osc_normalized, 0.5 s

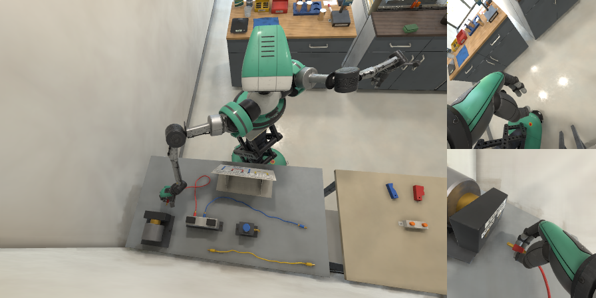R -28 -762 50, 7 -24 -97, -75 -65 11, 11, tips 16 33 125, 23 59 125, 6 57 125, -10 43 56, -22 42 51. L 320 597 322, 20 -24 -95, 61 -72 31, 29, tips 15 -25 125, 24 -69 126, 7 -69 126, -10 -40 66, -21 -39 59. Base. Camera 500 -535 1355, -39 18 -90, 62 77 -11

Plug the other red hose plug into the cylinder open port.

[0.000, 0.000, 0.000, 0.000, 0.000, 0.000, 1.00, 0.000, 0.000, 0.000, 0.000, 0.000, 0.000, -0.004, 0.007, 0.004, 0.000, 0.000, 0.000, 0.000, 0.000, 0.000, 0.000, 0.000, 0.000, 0.000, 0.000, 0.000, 0.39, 0.000, 0.000, 0.000, 0.000, 0.000, 0.000, 0.000, 0.000, 0.000, 0.000, 0.000, 0.000, 0.000, 0.000, 0.000, 0.000, 0.000, 0.000]
